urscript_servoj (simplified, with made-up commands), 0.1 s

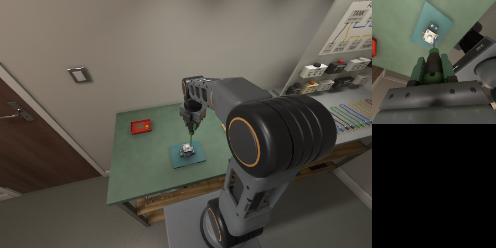R joints -1 2 115 0 63 50, 421 9 255, -1 0 -100, -74 -67 1, 31. Torso joints 567. Base. Head -15 47. Camera 17 146 714, 66 -18 -73, -26 -97 0
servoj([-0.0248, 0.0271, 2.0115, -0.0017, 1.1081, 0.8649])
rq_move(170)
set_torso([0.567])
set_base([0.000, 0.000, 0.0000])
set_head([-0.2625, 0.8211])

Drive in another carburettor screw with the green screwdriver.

servoj([-0.0484, 0.0508, 1.9849, -0.0044, 1.1101, 0.4099])
rq_move(191)
set_base([0.000, 0.000, 0.0001])
